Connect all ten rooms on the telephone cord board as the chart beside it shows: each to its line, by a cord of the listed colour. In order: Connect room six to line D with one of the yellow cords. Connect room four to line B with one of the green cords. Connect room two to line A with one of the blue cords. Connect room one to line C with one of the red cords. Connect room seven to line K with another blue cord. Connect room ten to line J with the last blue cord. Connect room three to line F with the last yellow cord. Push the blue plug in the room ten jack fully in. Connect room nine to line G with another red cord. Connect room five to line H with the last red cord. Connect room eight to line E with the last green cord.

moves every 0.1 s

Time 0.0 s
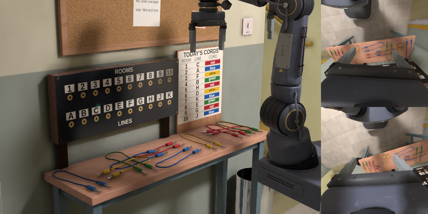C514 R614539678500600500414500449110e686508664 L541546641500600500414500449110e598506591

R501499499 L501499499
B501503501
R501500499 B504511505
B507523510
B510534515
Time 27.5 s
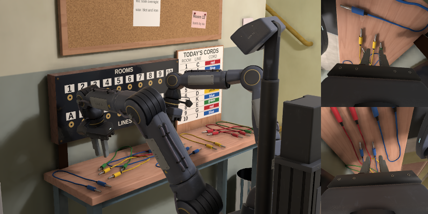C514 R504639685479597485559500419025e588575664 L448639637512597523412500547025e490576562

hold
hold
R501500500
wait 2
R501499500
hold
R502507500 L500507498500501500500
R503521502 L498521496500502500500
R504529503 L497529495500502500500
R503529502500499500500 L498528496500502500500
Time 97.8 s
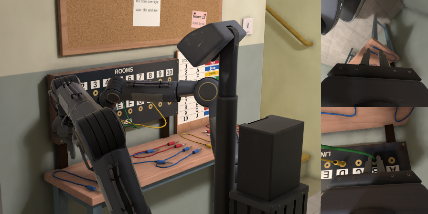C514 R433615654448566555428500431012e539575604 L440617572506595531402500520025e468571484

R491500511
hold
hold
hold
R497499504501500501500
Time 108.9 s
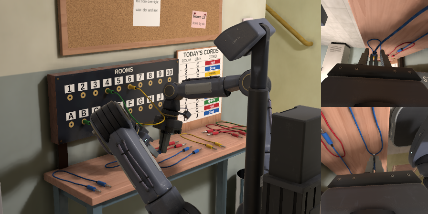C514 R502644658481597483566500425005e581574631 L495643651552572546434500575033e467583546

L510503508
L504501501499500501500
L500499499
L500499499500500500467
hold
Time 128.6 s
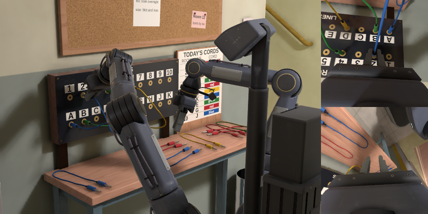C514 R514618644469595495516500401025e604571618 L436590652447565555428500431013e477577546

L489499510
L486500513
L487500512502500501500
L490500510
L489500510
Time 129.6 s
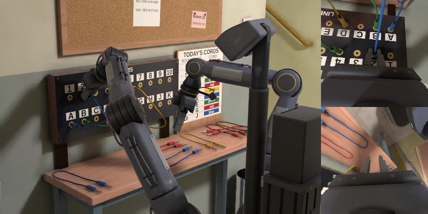C514 R514618644469595495516500401025e604571618 L433590655448566554428500431012e476579551

L501499499
L501499499500500500500
hold
hold
R501499499
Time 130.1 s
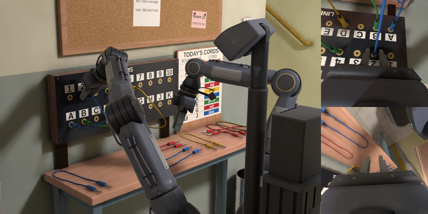C514 R514618644469595495516500401025e604571618 L433590655449567554428500431026e476579551

R501499500500501500509 L502499498
R502502503501504500500 L507497493
R504504507502508501500 L513495486
R507507512503513502500 L519492477500502500500
R508509516503517503500 L524490468500505500500
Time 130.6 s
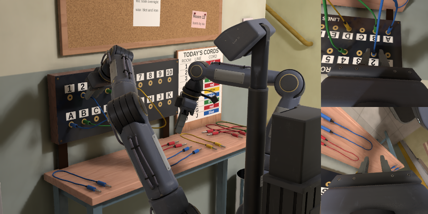C514 R516620649467594503500503400034e607571617 L439587647450566555426500432026e478576544

R509510517504517503500 L525491464500510500500
R509510518504518503500 L526493465499514499510
R509510518504518503500 L531499473498516499500
R509510518504518503500 L538505484499516500500
R510510518504518503500 L544511493499516500500
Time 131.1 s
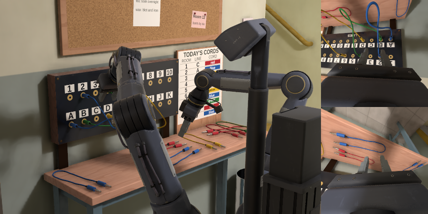C514 R521626659466592521466509406034e612572614 L457587633466567566411499455036e484572522

R510509517505518503500 L546516499499517499500
R509509518505518503500 L545521502499517499500
R507509517504517504500 L542524504499516500500
R506509517504518503500 L538529505499516500500
R506508518504518503500 L534533506499516499500
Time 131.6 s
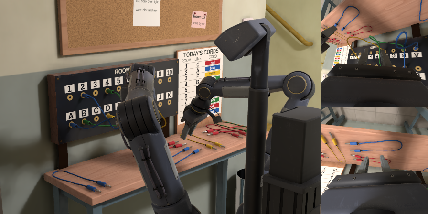C514 R525632669471587540436513424034e613572613 L480601635488568572401499484036e487571516

R504507517504518503500 L530537507499516499500
R503507517504518503500 L527540509499517500500
R502507518504518503500 L522541511499517500500
R501506518504518503500 L519542513499516499500e479506520
R499505517504518503500 L512540518499516499500
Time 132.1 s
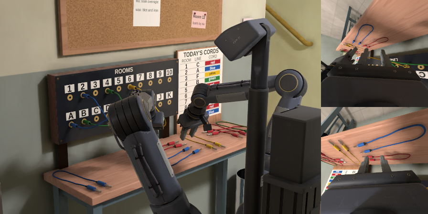C514 R526636679483582554414513451034e607571616 L492623642511570571401500515036e481573521

R497505517504518503500 L505536522499516500500
R496505517504518504500 L502529521499513500500
R496504517504517504500 L499519515500509500500
R494503517504518503500 L499510508500505500500
R492503517504518503500
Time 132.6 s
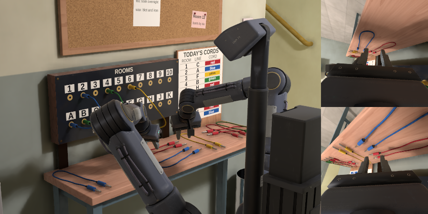C514 R523638689498578563402510484034e596571623 L492635651524571567406501533036e469579535

R492503517504518503500
R492503517505518503500e467503509
R491503516505518503500
R490502516504518503500
R491502516504518503500
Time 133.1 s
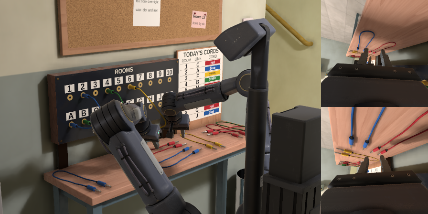C514 R518640699517573566402505519034e578573629 L492635650523571567405500533036e469579535

R491503515504517503500
R493502513503514503500
R495501509502510502500
R499500504502505501500
hold
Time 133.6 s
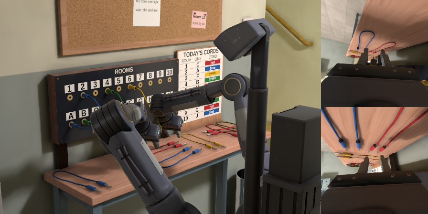C514 R515642704527571565408500538034e567577632 L492635650523571567405500533036e469579535

hold
hold
R504511507500504500500
R507522514500509500500
R508525515500509500500
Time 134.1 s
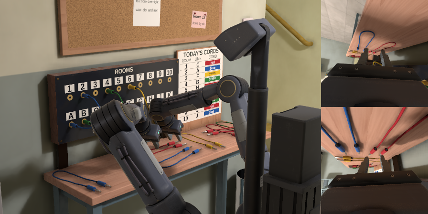C514 R517648708532571563411500546034e563579634 L492635650523571567405500533036e469579535

R507521511500507500500
R505517507500504500500
R503514504
R502507502
R501502500
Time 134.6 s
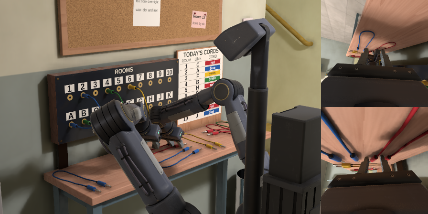C514 R519655711535571561413500550034e559582637 L492635650523571567405500533036e469579535

hold
R501499499500500500466
hold
hold
hold
hold
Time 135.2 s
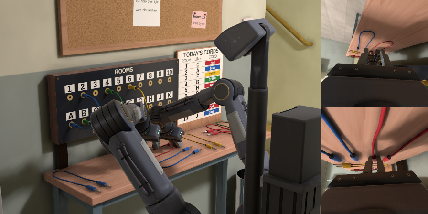C514 R519655711536571561413500550012e559582637 L492635650523571567405500533036e469579535

hold
R505492500500499500500 L502500505500500500491
R514478502500496500500 L505501514
R526473505500493501500 L509502526500501500500
R539480507500489501500 L512503537
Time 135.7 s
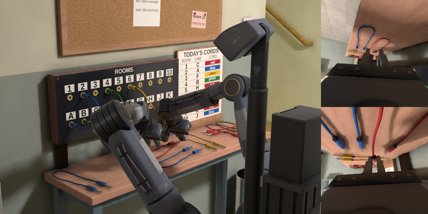C514 R527647713530571564410499543012e568578635 L495636659524571566406501534027e468581542

R547487508500487500500 L513504544500501500500
R549489508500486500500 L514504546
R538491506500489500500 L513504546501501501500
R518495502 L513503546
L512504546501501500500
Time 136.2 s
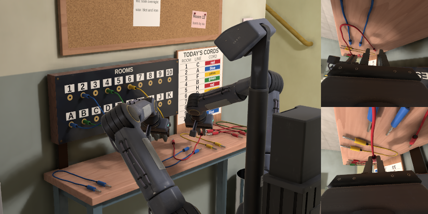C514 R545643716518571568403499526012e590572628 L502639685525571566406500535027e472589567

L513504546
R500499499 L514504545501501500500
L514503545
L511503541500501500500
L509501530
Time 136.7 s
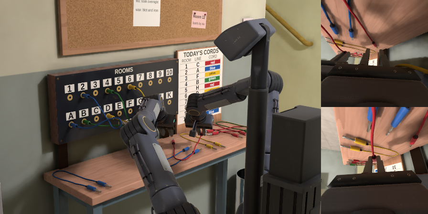C514 R545643716518571568404500526012e590572628 L509641708526571565407500537027e483604591

L507501519
L505501507501501500500
hold
hold
hold
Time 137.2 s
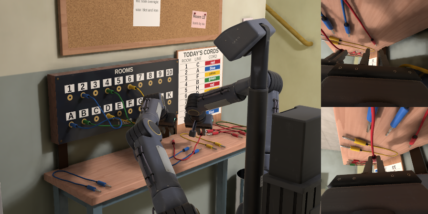C514 R545643716518571568404500526012e589572628 L509640712526570566407499537027e487608595

hold
L509514510499494499500
L514525520499487499500
L519531522499487499500
L526538521498490499500
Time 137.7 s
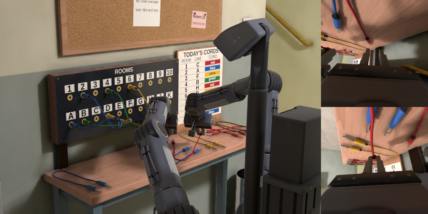C514 R544643715518571568403500526012e589572628 L507643717511568572402498517027e493609598

L502501501500501500500 B500500500
L503500499499504500500
hold
hold
hold
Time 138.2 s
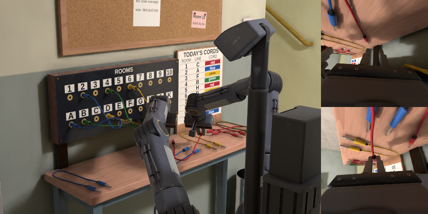C514 R545643715518571568404500526012e589573628 L506641717510568573402497517027e493608597

R511499498500501500500 L511507495499495498500
R521498497500502500500 L513507488499488497500
R526497496500502500500 L513505485499485497500
R525498496500503500500 L510505484499484497500
R524498496500503500500 L509504484499484497500
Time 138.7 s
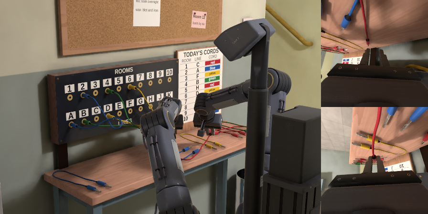C514 R555642714521571567405500530012e595572625 L509642710495569573400500493027e498598591

R522497497500502500500 L507502484500484498500
R514498497 L502499488500489499500
R504498498500501500500
hold
hold
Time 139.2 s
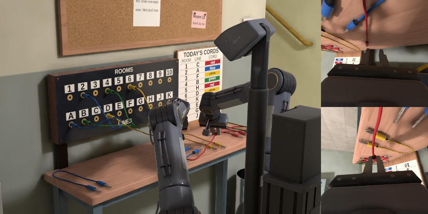C514 R560642713522571567405500532012e599571622 L510643707487569571402502481027e504593588

hold
hold
L499499498
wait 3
L504503499500501499500
R499499499 L506507500499501498500
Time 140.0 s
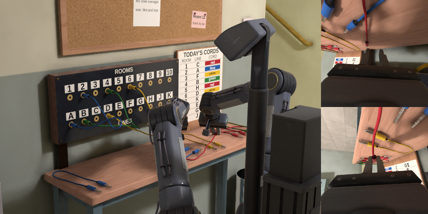C514 R560642713522571567405500532012e599571622 L511643707488569571402502481027e504593588

L504505500
hold
R500499498 L501499499
L500499499
hold
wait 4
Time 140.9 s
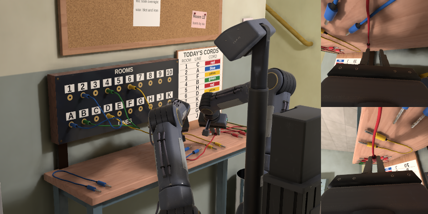C514 R560642713522571567405500532012e599571623 L512645707489570570402503482027e504594589

L504505514500503501497
L508511528500504502497
L509516530499504502500
L508515526500504502500
L504514517
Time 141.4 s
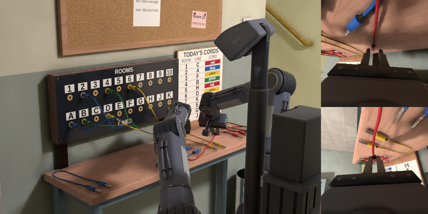C514 R560642713522571567405500532012e599571623 L515651719491571570401500488024e508610600

L501513508
L500507502
hold
hold
L500499498500500500476
hold
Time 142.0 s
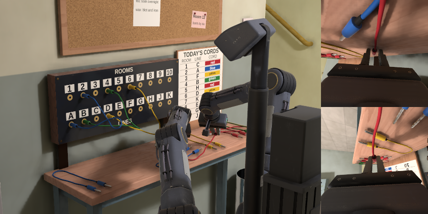C514 R560642713522571567405500532012e599571622 L515655722492570571401500488024e509614602

L500499499
hold
hold
hold
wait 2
R503495499500496500500 L499490495500496500500
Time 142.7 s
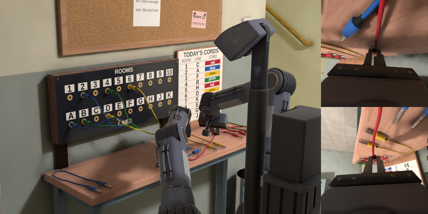C514 R560642713522571567405500531012e599571623 L515655722491571570401500488013e509614603

R506491500500491500500 L498480491500491500500
R509487500500487500500 L497469486500487500500
R510484499500483500500 L495464482500483500500
R509482496499482500500 L496461478500483500500
R505481493498482500500 L498463474499485499500
